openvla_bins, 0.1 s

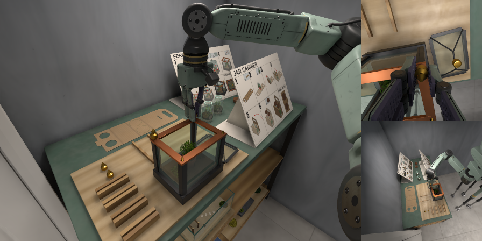R 41 -25 538, 2 85 53, 85 -29 43, 17. Base. Camera 444, -1 -85 -53

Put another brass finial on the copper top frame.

128 128 128 129 164 150 0 128 128 128
